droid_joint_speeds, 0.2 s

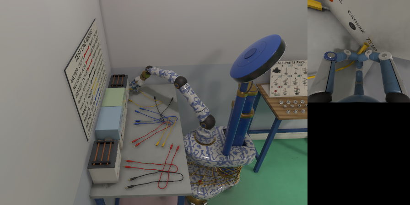R joints 42 42 -5 59 32 50 10, 620 -433 35, 61 -11 -78, 25 -91 32, 0, tips 0 -10 133, 6 2 130, -6 5 134. Torso joints 289. Base. Camera 422 1135 1134, 1 -78 -63, -100 1 -3

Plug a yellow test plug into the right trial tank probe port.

[-0.02, 0.01, 0.00, -0.01, 0.00, -0.04, 0.00, 1.00, 0.000, 0.000, 0.000, 0.000, 0.000, 0.000, 0.000, 0.000, 0.000, 0.000, 0.000, 0.000, 0.00]
